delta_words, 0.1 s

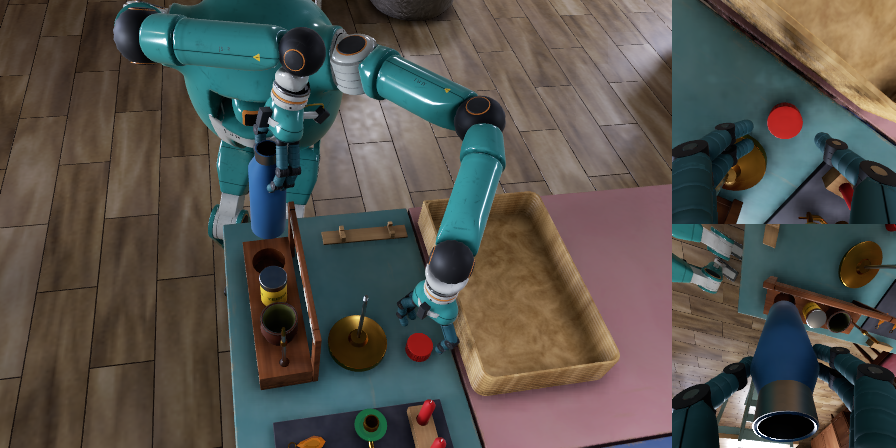R -74 746 718, -23 96 -13, 48 0 -87, 59, tips 0 -39 145, 12 38 146, -12 39 147. L 232 993 539, -1 100 -1, 66 0 -75, 66, tips 0 42 145, 12 -41 147, -12 -41 147. Base. Camera 1069, 5 78 63, 100 -6 0

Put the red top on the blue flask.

R left 4 down 54 near 5 cw 2 close 15t500525494i500480496m500479496 L right 0 open 1t500501500i500500500m500499500 B500500500
